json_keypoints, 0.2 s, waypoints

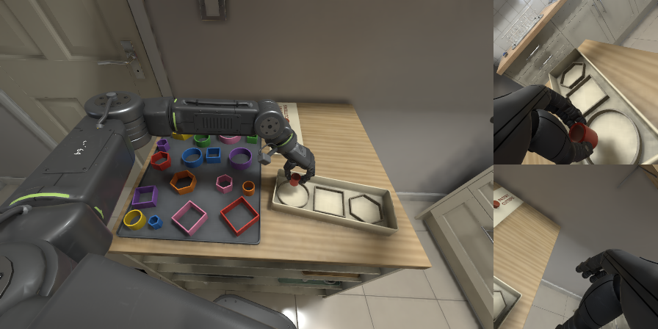R 466 -295 321, 0 0 -100, 100 0 0, 81, tips 13 -10 103, 18 89 104, 3 90 105, -11 90 102, -24 88 86. L 472 -6 80, 0 0 -100, -11 99 0, 19, tips 13 -21 104, 20 -52 106, 6 -54 105, -9 -35 47, -18 -35 43. Base. Head 18 51. Camera 126 23 529, 60 20 -77, 32 -95 0
{"right": {"points": [466.8, -295.2, 440.5, 416.2, -295.0, 320.7, 516.8, -295.0, 320.4], "thumb": [12.5, -10.3, 103.3], "index": [17.8, 89.0, 104.3], "middle": [3.3, 89.6, 105.3], "ring": [-10.5, 89.9, 102.2], "little": [-23.7, 87.8, 85.8]}, "left": {"points": [472.6, -6.3, 199.7, 470.2, 13.5, 79.7, 474.5, -25.3, 79.6], "thumb": [12.6, -21.3, 104.5], "index": [20.1, -52.3, 105.7], "middle": [5.6, -53.7, 105.0], "ring": [-8.5, -34.9, 47.4], "little": [-18.3, -35.1, 43.0]}, "base": [0.0, 0.0, 0.000], "head": [0.321, 0.883]}

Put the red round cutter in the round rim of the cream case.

{"right": {"points": [466.6, -294.9, 440.6, 416.1, -294.8, 320.7, 516.7, -294.8, 320.5]}, "left": {"points": [467.6, -14.9, 195.7, 466.6, -2.7, 75.7, 468.6, -27.3, 75.7], "thumb": [14.4, -35.8, 100.9], "index": [18.5, -44.1, 103.0], "middle": [5.4, -48.5, 103.0], "ring": [-8.7, -34.7, 47.6], "little": [-17.8, -34.3, 43.6]}, "base": [-0.1, -0.1, 0.000]}
